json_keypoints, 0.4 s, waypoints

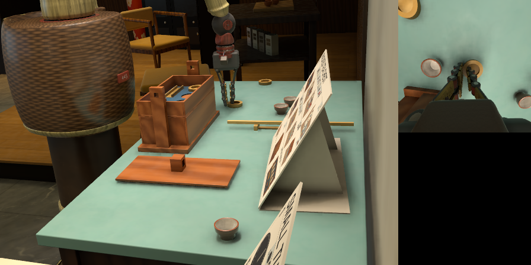R 398 365 808, 0 1 -100, 94 34 0, 9. Base. Camera 1029 -1159 1313, -42 84 -35, 90 42 -9
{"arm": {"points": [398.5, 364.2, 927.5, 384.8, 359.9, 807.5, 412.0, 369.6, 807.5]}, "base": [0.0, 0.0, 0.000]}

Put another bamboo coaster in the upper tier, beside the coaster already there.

{"arm": {"points": [449.1, 264.3, 1035.6, 439.3, 256.7, 915.5, 460.0, 273.1, 915.7]}, "base": [-0.1, 0.0, 0.000]}
